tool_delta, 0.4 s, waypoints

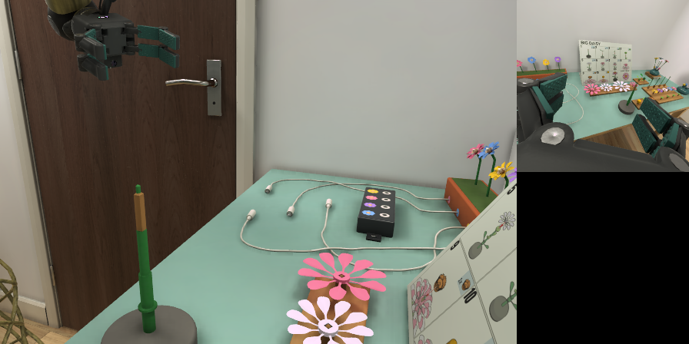R -175 2 588, 71 30 -64, -69 14 -71, 112. Camera 284, 1 29 96, 100 -2 0

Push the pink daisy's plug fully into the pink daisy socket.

R472442438524496492500
